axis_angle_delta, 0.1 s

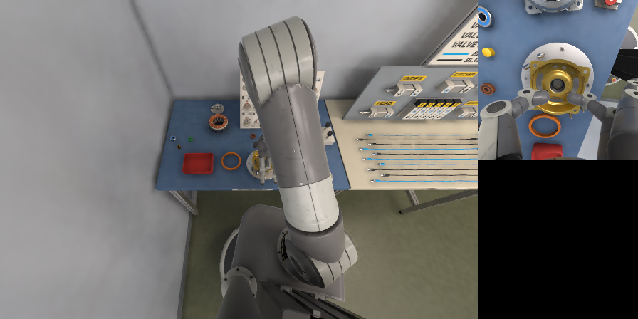R 451 140 67, 0 0 -100, -96 -29 0, 29, tips 0 -27 158, 30 122 159, 0 25 160, -30 124 157. Base. Camera 3 171 872, 46 10 -88, 21 -98 0

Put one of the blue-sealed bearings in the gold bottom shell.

position: 0.0 0.0 0.1; rotation: -0.01 0.00 1.00 1.5; gripper: 3.1; thumb: 0.0 -0.1 0.0; index: 0.0 0.3 -0.3; middle: 0.0 0.1 0.0; ring: 0.0 0.0 0.0
